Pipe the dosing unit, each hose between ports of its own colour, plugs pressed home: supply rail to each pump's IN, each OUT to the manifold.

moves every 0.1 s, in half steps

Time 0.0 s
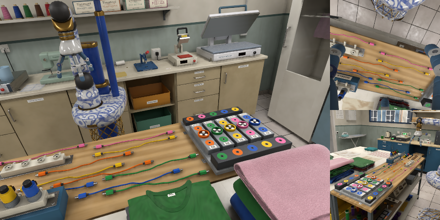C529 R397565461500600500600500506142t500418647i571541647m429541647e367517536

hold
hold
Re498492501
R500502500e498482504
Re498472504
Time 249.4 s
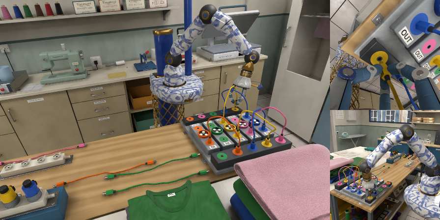C529 R593631496472594481422466447009t500487643i511506643m489506643e557520539

R500510500502500499500
R500514500
R500514500
R500512500
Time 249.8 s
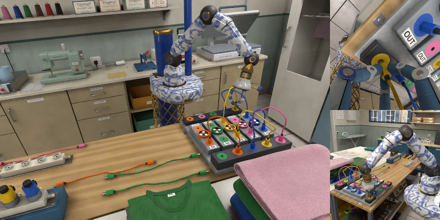C529 R593634496472594482422467447009t500487643i511506643m489506643e558521538

R500510500
hold
R498504501
hold
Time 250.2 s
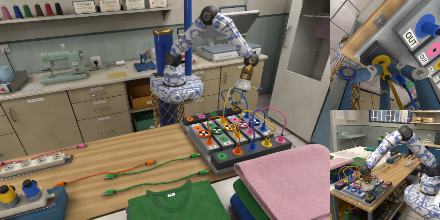C529 R593635496473594482422467447009t500487643i511507643m489506643e558521538

hold
hold
R500506500
R500508500
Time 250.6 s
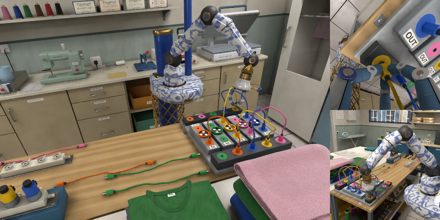C529 R593635496473594482422467447009t500488643i511507643m489507643e558521538

R500514500
R499520498
R499522498
R498524501
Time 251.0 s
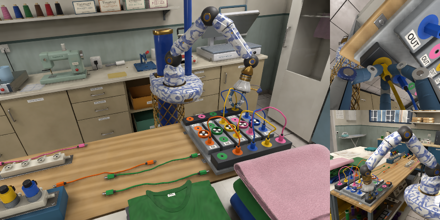C529 R593637496473594481422467447009t500488643i511507643m490507642e559522538

R498530501t500526481m532480470
R497534500
R497528500
R497528500
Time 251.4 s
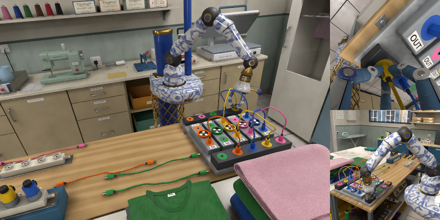C529 R593638496473594481422467447009t500490641i511509642m489508642e560523538

hold
R496528498
hold
R496526498t500523484i468479471
hold
R496522498
R496518498
R496512498
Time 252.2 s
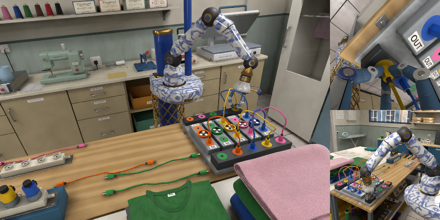C529 R593639496473594481422467447009t500490641i511509642m489508642e560523538

R496504498
R496502498
R497500500
R497500500
hold
Rt500525482m533480470
hold
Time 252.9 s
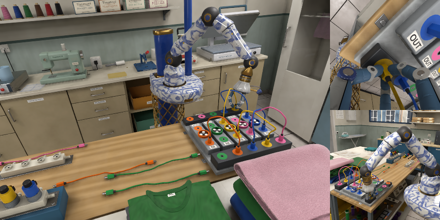C529 R593638496473594482422467446009t500489642i511508642m489507643e560523538

Rt500520487i474484480m526484479
Rt500507497i490494495m510494495
Rt500499500i500500501m500500501
Rt500499500i501500500m499500500
Rt500499499i501501499m499501499
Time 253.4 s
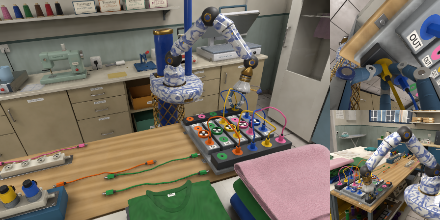C529 R593638496473594482422467447014t500486643i513508643m487508644e560522538

R499502498t500499499i501501499m499501499
Rt500498500i502502500m498502500
Rt500498500m498501500
Rt500498500i501501500
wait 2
R503492503t500496503i503501502m496502502
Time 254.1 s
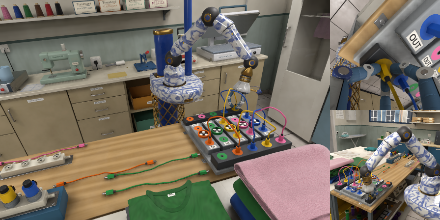C529 R593638496472594482422467447019t500483642i515510643m485509643e560523538

R507482505t500494504i505502503m494503503
R511466506502500499500t500494503i506502503
R516456510505500496500t500495502m496502502
R520454514508500488500i503501501
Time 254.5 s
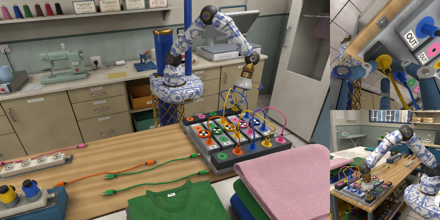C529 R595632497474595483422469446032t500476646i520512646m480512646e558520539

R526458517511500482500
R527464519516502476500t500499500m499500500
R530464519519502473500m499500500
R526456517517500474500
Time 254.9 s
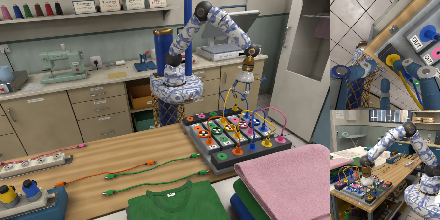C529 R600625501487599491418484445035t500474647i522512646m478513647e550515539

R522442516516500478500
R514424509509500486500
R507408502505500493500
R503402500
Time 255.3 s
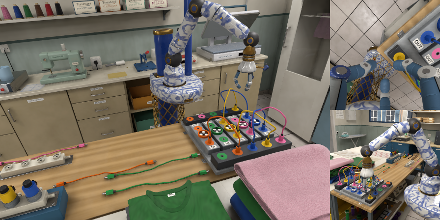C529 R604609504500600500418500443035t500474647i522512646m478513647e542510541

R500408500
R499428498
R500452500
R500478500
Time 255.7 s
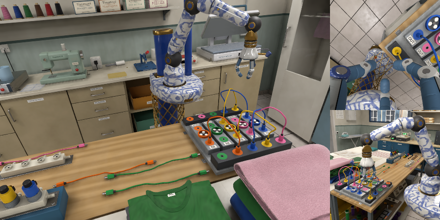C529 R604593504500600500418500443035t500474647i522512646m478513647e538507544

R500494500
hold
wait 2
B505500500
B514501500
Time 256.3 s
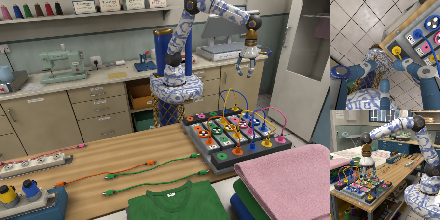C529 R604592504500600500417500444035t500474647i522512646m478513647e538507544

R500500497 B525502500
B533502500
B538502500
B539502500
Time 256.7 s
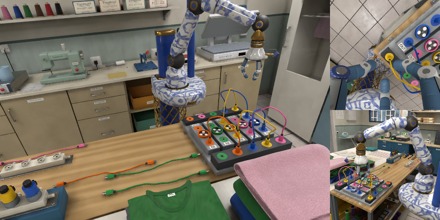C529 R609592492500600500417500444035t500474647i522512646m478513647e542507532

B537502500
B532501501
B523501501
B513501500
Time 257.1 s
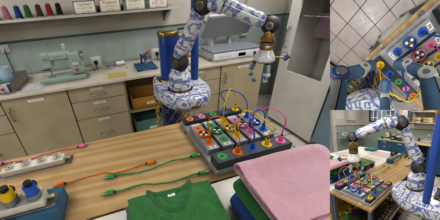C529 R613592479500600500418500443035t500474647i522512646m478513647e547507519

hold
hold
hold
hold
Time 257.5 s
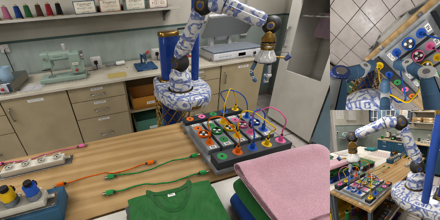C529 R613592478500600500418500443035t500474647i522512646m478513647e547507519

hold
hold
R485500492500494500500t500502500i498499500m502499500
R470500481500488497500t500504499i496498499m505497499
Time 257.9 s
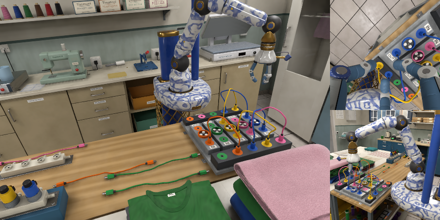C529 R613592478500600500418500442034t500475647i522512646m478513647e547507519

R446498465502480496500t500511496i486492494m514492494
R425498454502472496500t500503499i496498499m504498499
R412500444500466497500t500498502i503502502m497502502
R408500442499464496500t500495502m493504503
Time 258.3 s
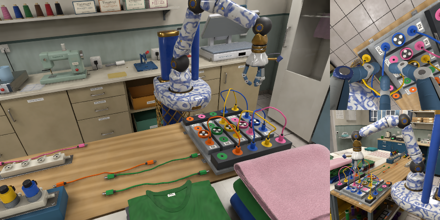C529 R599592469503600501431503428021t500480645i515509645m485509645e539504519

R406500441500462494500
R408500442500462494500t500499500
R409498441499464496500
R408498442499464496500
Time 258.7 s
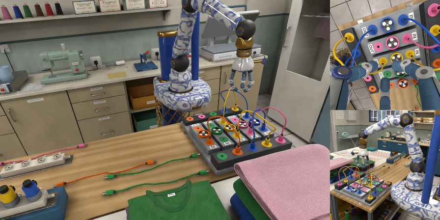C529 R580592456507600502452505412030t500477646i519511647m480512647e532503518

R406500441499462496500
R406500441498462494500
R409500441496464495500
R409500441496464495500
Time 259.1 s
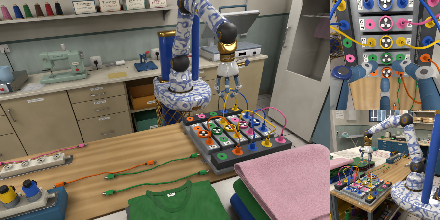C529 R560592444510599503477505403030t500477646i519511647m480512647e527504514

R409500441498462494500
R406500441498462494500
R406500441496464495500
R408500442495464494500
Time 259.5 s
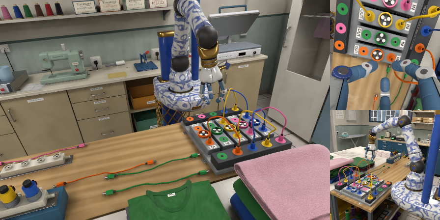C529 R541592432514599504504504400030t500477646i519511647m480512647e521507506

R410502443495464494500
R415508444495464494500
R429526455495464494500
R450548470495462494500
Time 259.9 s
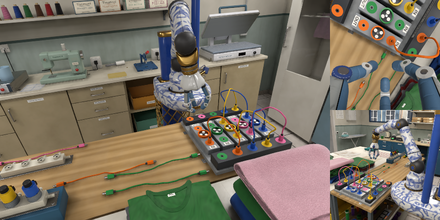C529 R524594420517598505530500405030t500477646i519511647m480512647e514512496

R473574484493462495500
R489594494492464494500
R499604498492464494500
R498604501492464494500
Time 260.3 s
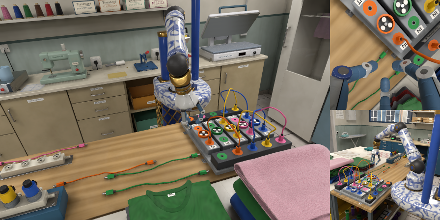C529 R520613418521598506554494416030t500477646i519511647m480512647e510518488

R501602502495468494500
R498598501495472494500
R500586500495482497500
R498572501496490498500
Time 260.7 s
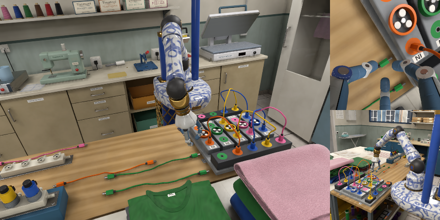C529 R520633418523597507569489429030t500477646i519511647m480512647e506526480

R501550502
R501530502
R501514502
R500504500
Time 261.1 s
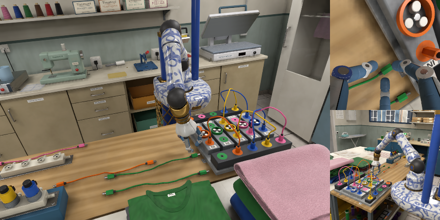C529 R520641418523597507571488430030t500477646i519511647m480512647e505530478

hold
hold
R502504496
R505512490
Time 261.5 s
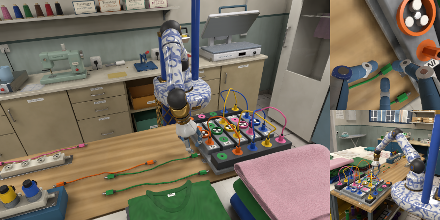C529 R520642418523597507571488430030t500477646i519511647m480512647e505530477

R507522483
R510528481500498500500
R507528483
R505524490
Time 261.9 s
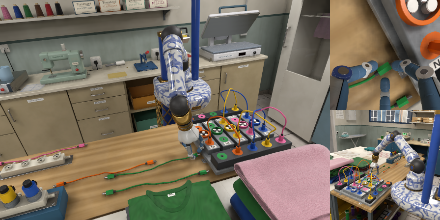C529 R522647414523597507571488431030t500477646i519511647m480512647e506535473

R502518496
R500512497t500502500i497498500m502499500
Rt500504500i495497500m504497500
R497506500t500504500i499500499
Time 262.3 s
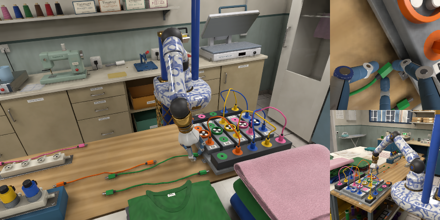C529 R522649414524597507571488431026t500480646i520511647m482510647e506537472

R496506501t500504500i499500499m504497500
R494506500t500504500m504498500
Rt500500499i495497499m501499499
R496506498t500499500
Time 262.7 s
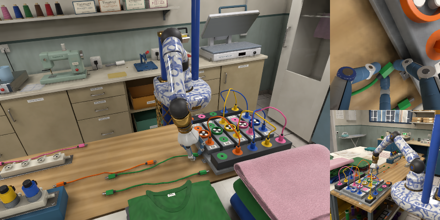C529 R522649414524597507571488431024t500482646i522512647m485508646e505537472

hold
hold
R496506501500500500500
R494506500500500497500
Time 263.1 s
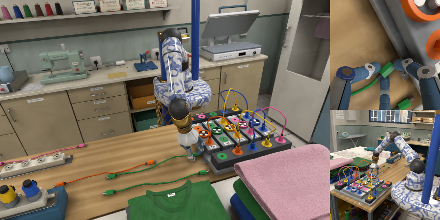C529 R522649414525597507571487431024t500482646i522513647m485508646e505537472

R494506500504500489500
R493506498506500479500
R493506498509500471500i496498499m501500500
R493506498510500465500
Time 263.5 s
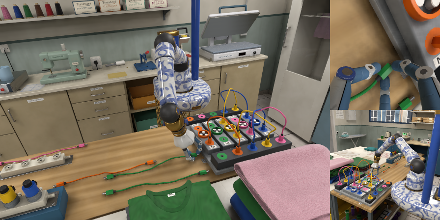C529 R521649414539591512569480430021t500483645i519511647m485509646e498542471

R495506497510500462500
R496506498511500461500
R496508498511500461500
R496508498511500461500
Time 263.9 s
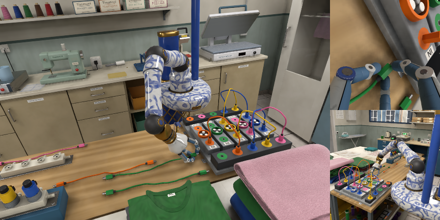C529 R520649413562576519562468428021t500484645i519511647m485509646e487554469

R499508498510500462500
R499506498508502464500i499499500m500498500
R500506500506502471500i499499499
R500506500504500480500
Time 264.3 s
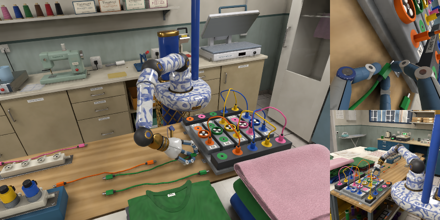C529 R519649413577560523553460426019t500484645i517510646m486509646e481568467

R500504500502500490500
hold
hold
Rt500506497i489494495m510492494
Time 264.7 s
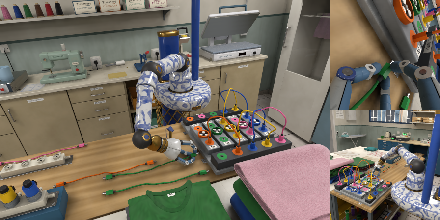C529 R519649413578558523552459425018t500484645i516509645m486509646e480571467

Rt500515493i479488488m520486487
R503502500t500515492m520487486
R503500500t500515492m520487486
R503492500t500516491i485491490m520486485
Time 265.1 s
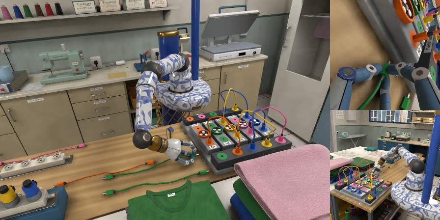C529 R520649413578558523552459425011t500486644i510506643m488507644e480571467

R500478500i484490489m521486484
R500464500t500517491i483490489m522485484
R500454500t500518490i482489488m522485483
R500456500t500519489i481489487m523484482
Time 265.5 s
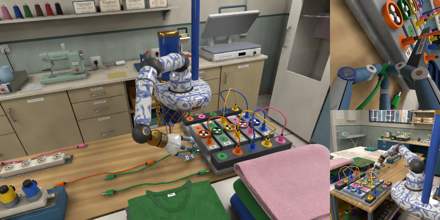C529 R520641413578558523552459425010t500486645i510506643m488506644e480566468

R500466500t500520489i481488486m524483481
R500482500
R500492500t499521487i479488484m525483479
Rt499522487i479487484m526482478
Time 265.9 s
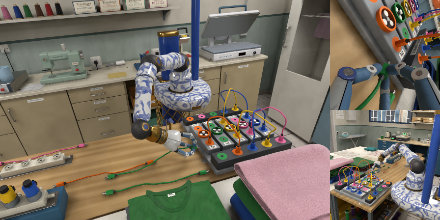C529 R520638413578558523552459425010t500486645i510506643m488506644e480563469

hold
hold
R503496497495498504500
R508492493489496509500
R518484487482494519500
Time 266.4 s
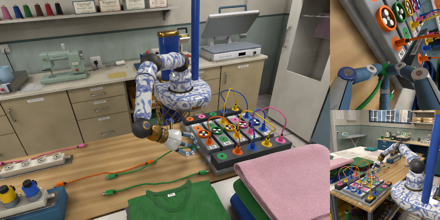C529 R520638413577559523554458427010t500486645i510506643m488506644e481561469

R524478482474492525500
R528472481470490529500t499523485i477486482m527480476
R527472479469488532500t499523485
R528472478469486535500t499526482i474484478m531479471
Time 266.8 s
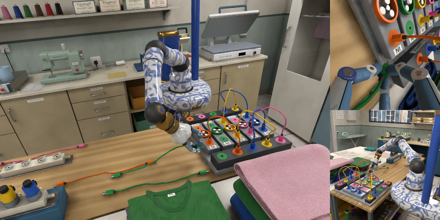C529 R525633408562578513568457440010t500486644i510506643m488506644e488547472

R528474478469486535500t499523485i478486483m527480476
R530472479472486535500t499526483i475484479m531479472
R530472479473486536500t499529479i472482474m534477466
R531474478476484537500t499530478i470482472m535477464
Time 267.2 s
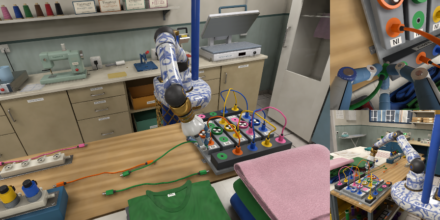C529 R531628403539592501583465457009t500486644i510506643m488506644e500534475

R531474478476482537500t499530478
R530476477477482538500t499530478
R531474478479482540500t499530478i471482473
R531476478482482540500
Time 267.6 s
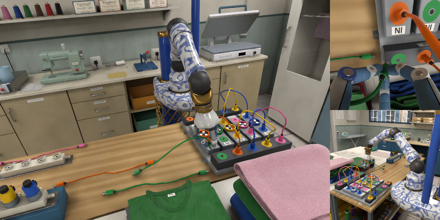C529 R537623398514598489595483473009t500486644i510506643m488506644e514528478

R530476479483482541500
R530476479486484542500i468481468m536480465
R530478479487486540500
R525482483491498532500
